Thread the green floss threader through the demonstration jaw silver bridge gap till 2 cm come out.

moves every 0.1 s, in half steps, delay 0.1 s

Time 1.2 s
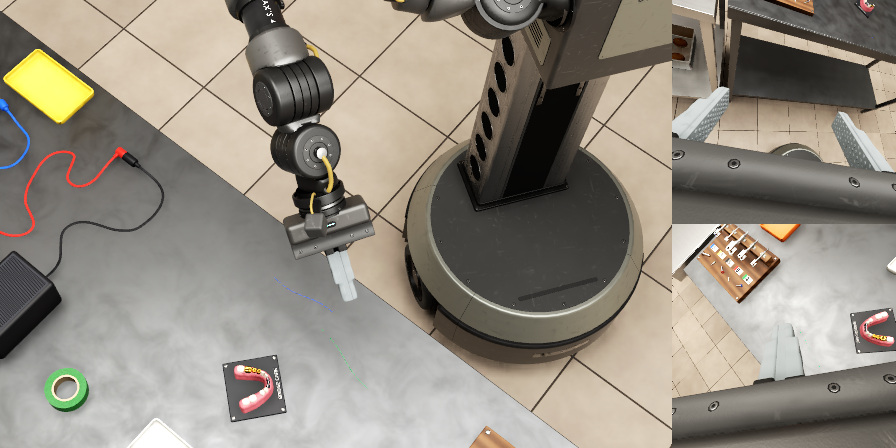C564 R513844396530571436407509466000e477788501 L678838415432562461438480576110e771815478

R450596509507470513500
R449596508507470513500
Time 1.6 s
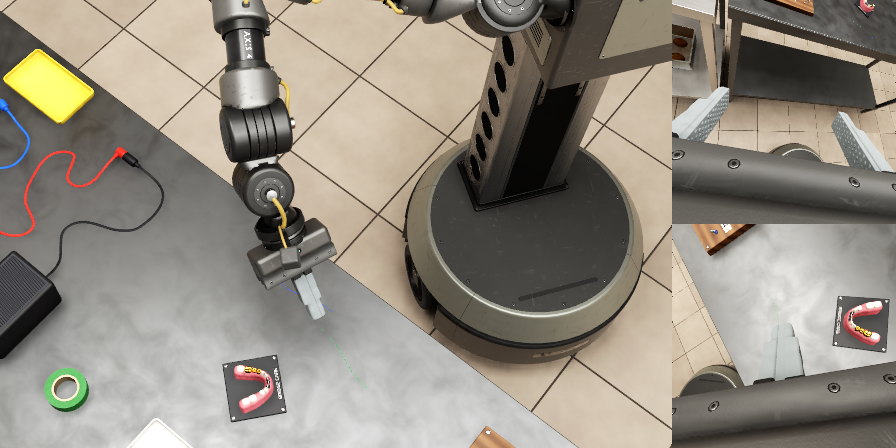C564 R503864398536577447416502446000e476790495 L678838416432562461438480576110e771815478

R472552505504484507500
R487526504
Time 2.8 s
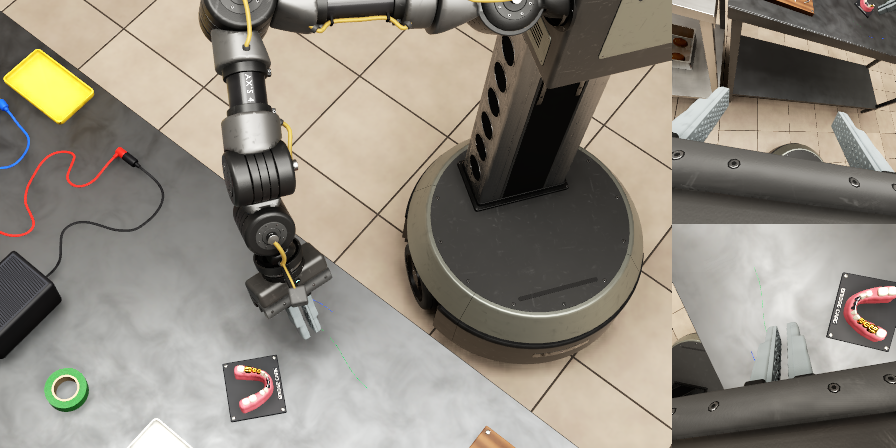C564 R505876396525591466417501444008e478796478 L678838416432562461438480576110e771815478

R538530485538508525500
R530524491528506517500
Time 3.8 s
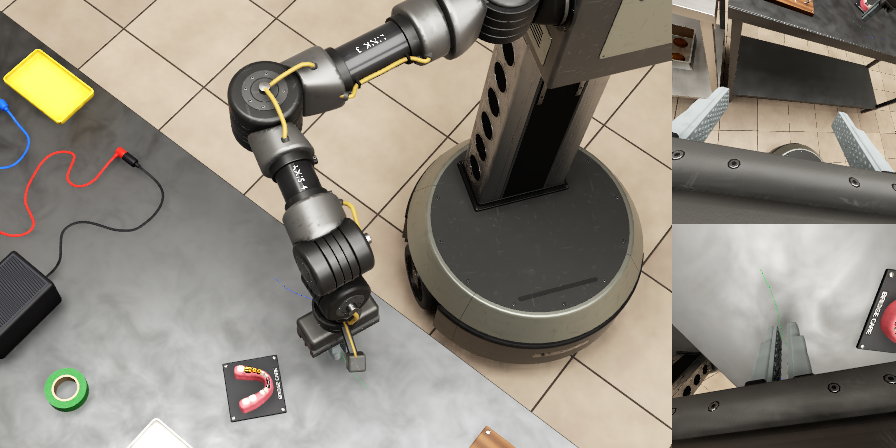C564 R514884392504600494413501450008e488807450 L678838416432562461438480576110e771815478

R513526496510502507500e523496464 Le501498501
R510534496510502507500e522496465
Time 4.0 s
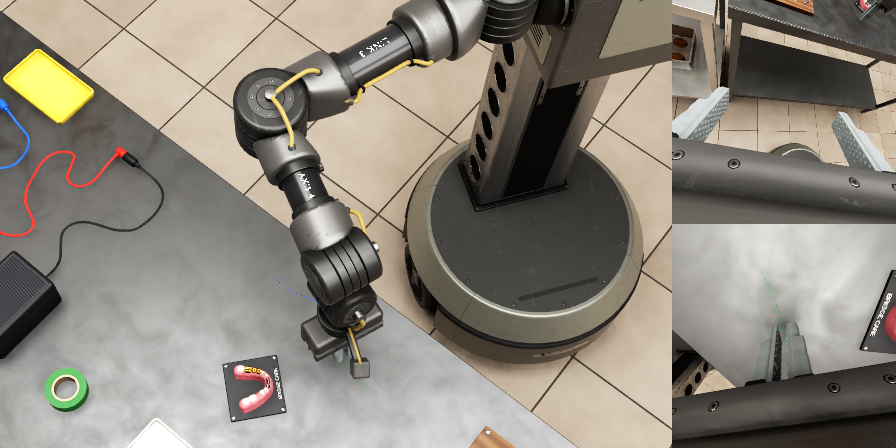C564 R515887392502600497413500451008e490807447 L678838416432562461438480576110e771815478

R507528496e512498478
R501516499e506502494
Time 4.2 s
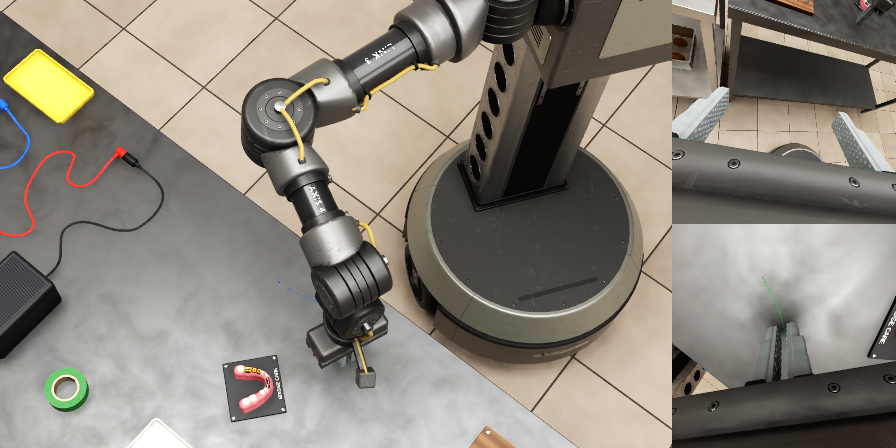C564 R516890391500600500413500451008e492807444 L678838415432562461438480576110e771815478

Re500498500
R499506501
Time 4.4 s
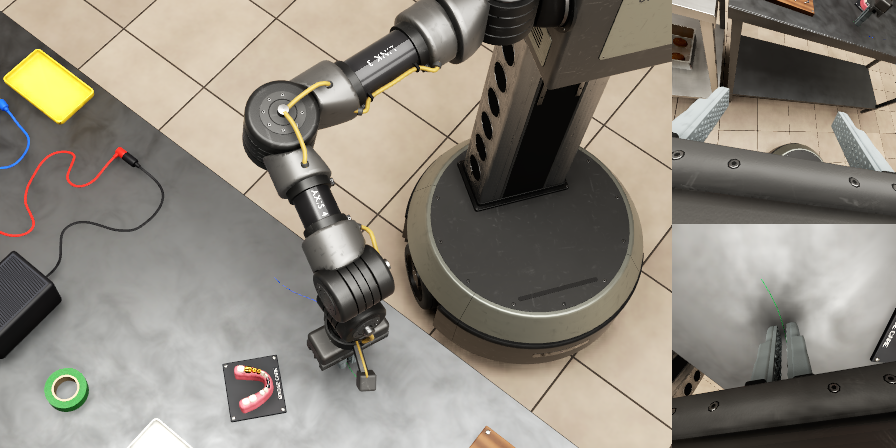C564 R516890391500600499413500451008e492806444 L678838416432562461438480576110e771815478

hold
hold
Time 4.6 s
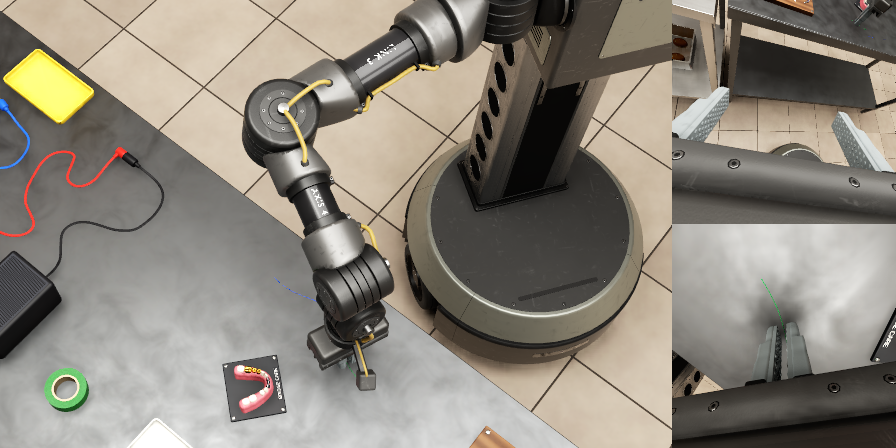C564 R516890391500600499413500451008e492806444 L678838416432562461438480576110e771815478

R499502501
hold
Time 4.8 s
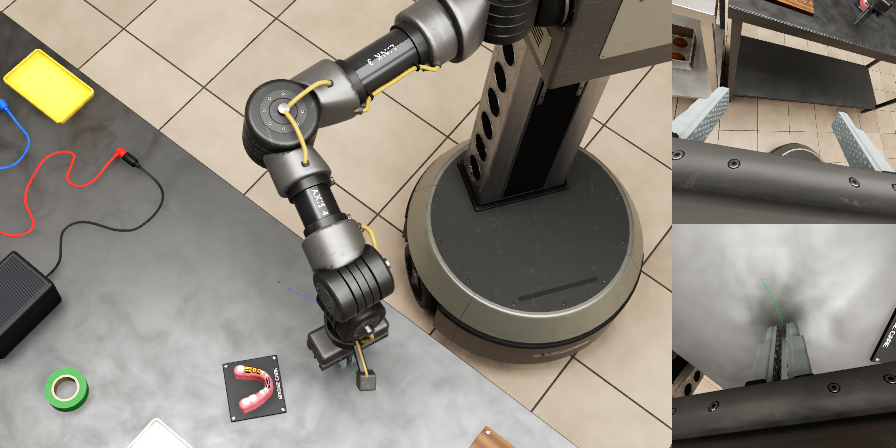C564 R516890391500600500413500451008e492806444 L678838416432562461438480576110e771815478

R499500501
hold
hold
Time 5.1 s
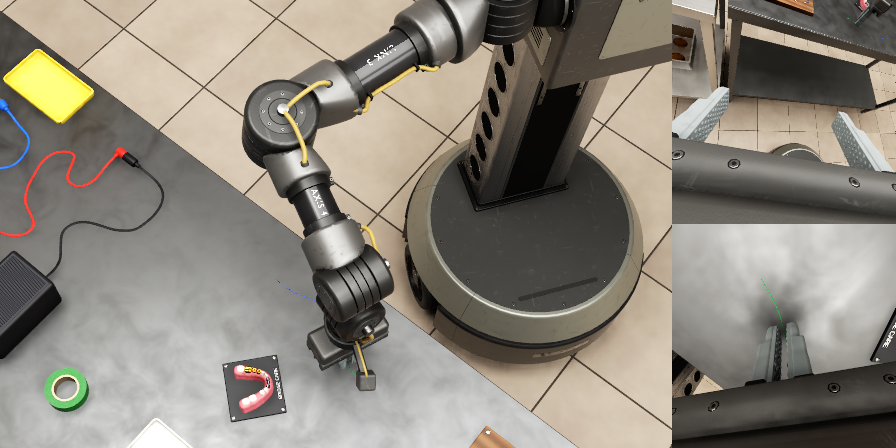C564 R516890391500600500413500451008e492806444 L678838416432562461438480576110e771815478

R500500500500500500497
hold
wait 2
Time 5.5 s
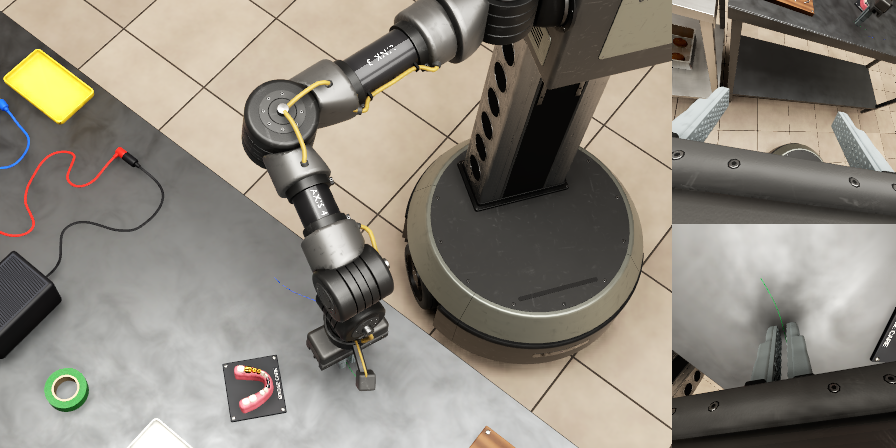C564 R516890391500600500413500451002e492806444 L678838416432562461438480576110e771815478

hold
hold
R500494500
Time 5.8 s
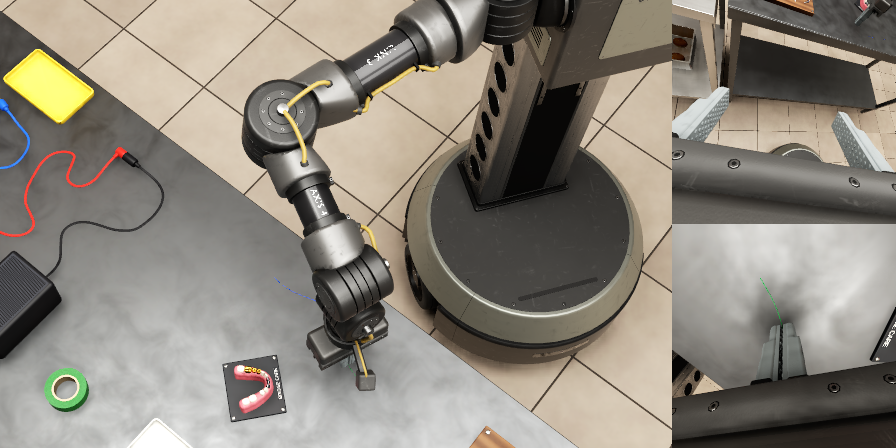C564 R516890391500600500413500451001e492806444 L678838416432562461438480576110e771815478

R501486501e500486500 Le501500501
R501474501499506499500e501480504
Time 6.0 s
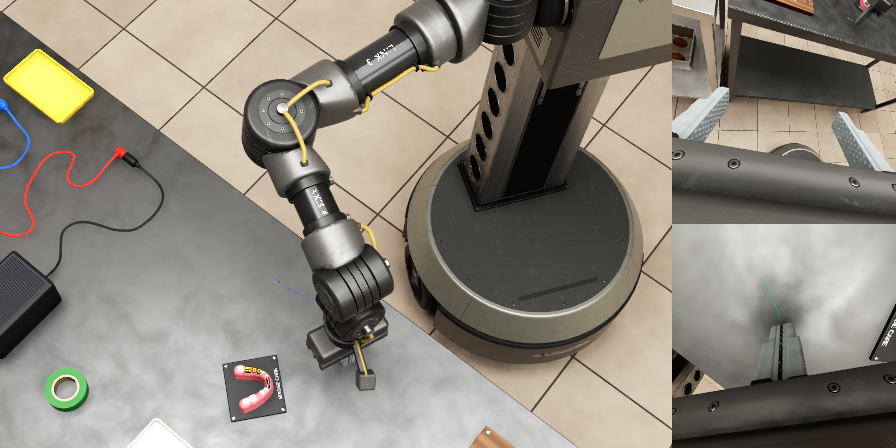C564 R516889391500600500413500451001e492805444 L678838415432562461438480576110e771815478

R503468503499510496500e497480508
R504470504499514496500e490484513
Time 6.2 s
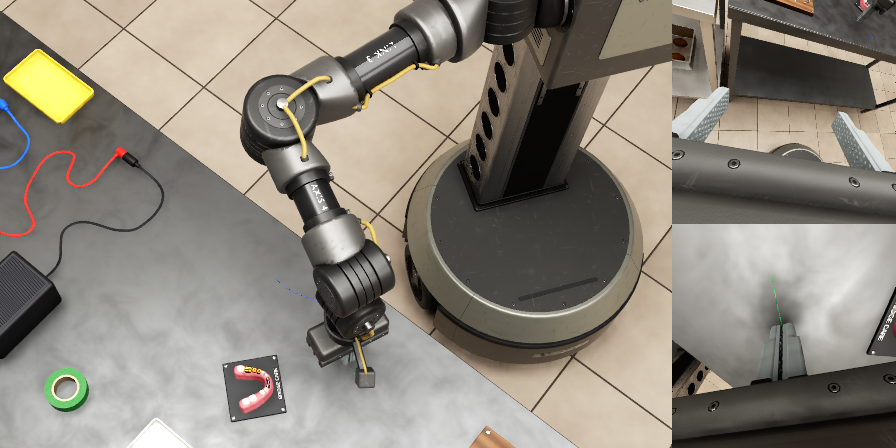C564 R516886392501600499411501455001e491803445 L678838415432562461438480576110e771815478

R503474503499516496500e494484511
R500486500499512496500
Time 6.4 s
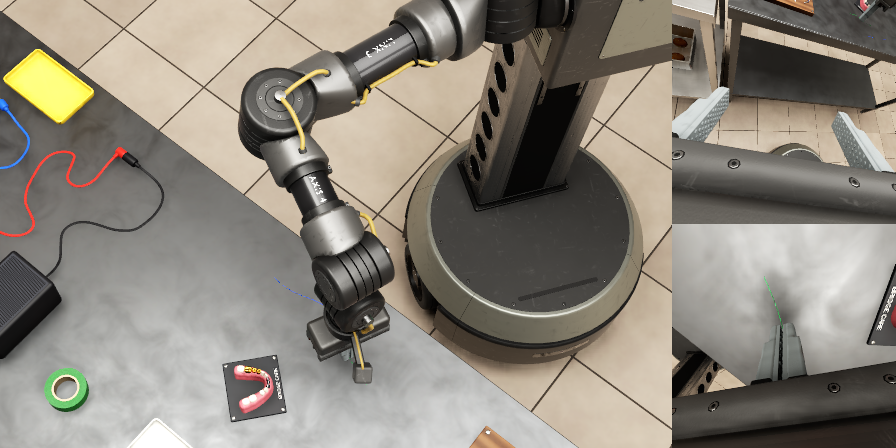C564 R517883392503600498409502460001e491801446 L678838416432562461438480576110e771815478

hold
hold
